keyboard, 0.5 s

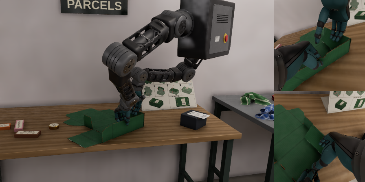R -33 491 1449, -40 85 -34, 36 48 80, 77, tips 15 0 124, 21 93 125, 4 92 125, -12 93 122. L -47 535 1365, 17 97 17, 61 3 -79, 0, tips 17 -39 123, 20 -52 126, 5 -50 124, -12 -47 120. Base. Camera 597, 1 25 97, 100 -3 0

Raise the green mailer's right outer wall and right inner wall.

R> d20 r49 w12 i11 q10 l1 L> a1 r11 s1 z2 thumb -2 30 13 index 1 -22 9 middle 0 -10 3 ring -1 -6 2
